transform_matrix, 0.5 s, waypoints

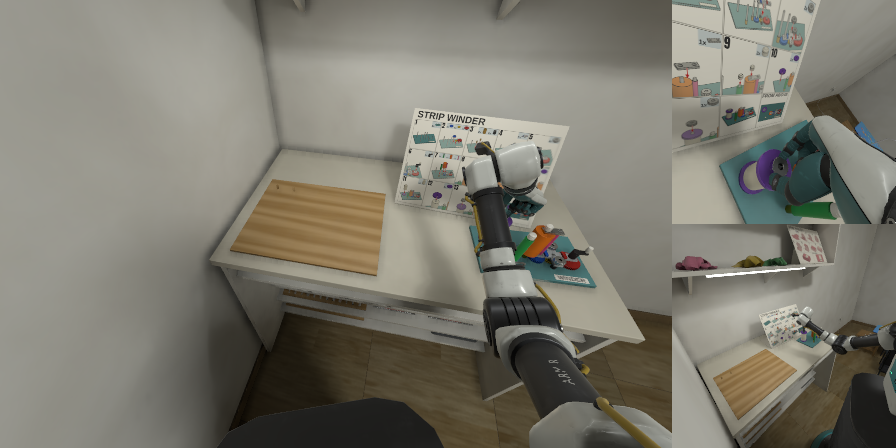R 532 -533 113, 1 1 -100, 24 -97 -1, 9, tips 16 30 124, 15 63 125, 7 43 65, -10 41 57, -21 41 52. Base. Head -8 43. Camera 102 -16 598, 68 -10 -72, -14 -99 1
matrix: 0.970 0.241 0.008 0.532 0.241 -0.970 0.008 -0.533 0.009 -0.006 -1.000 0.113; gripper: 0.009; thumb: 0.016 0.030 0.124; index: 0.015 0.063 0.125; middle: 0.007 0.043 0.065; ring: -0.010 0.041 0.057; little: -0.021 0.041 0.052
base: 0.000 0.000 0.000
head: -0.141 0.752

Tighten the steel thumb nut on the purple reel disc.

matrix: 0.880 -0.476 -0.001 0.533 -0.476 -0.880 0.004 -0.533 -0.002 -0.003 -1.000 0.113; gripper: 0.000; thumb: 0.019 0.061 0.110; index: 0.021 0.031 0.110; middle: 0.007 0.044 0.063; ring: -0.011 0.043 0.056; little: -0.021 0.042 0.051
